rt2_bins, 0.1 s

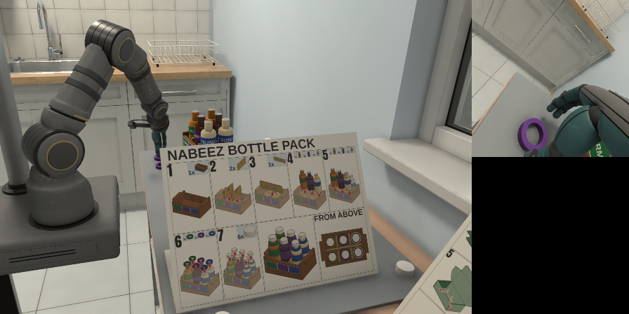R 316 408 41, 0 0 -100, 26 97 0, 60, tips 13 3 104, 17 76 105, 3 75 105. Base. Camera 219 -835 540, 26 88 -39, 96 -28 2

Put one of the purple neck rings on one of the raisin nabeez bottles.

0 128 128 128 128 128 128 66 128 128 128 128 128 128 128 128 128 128 128 128
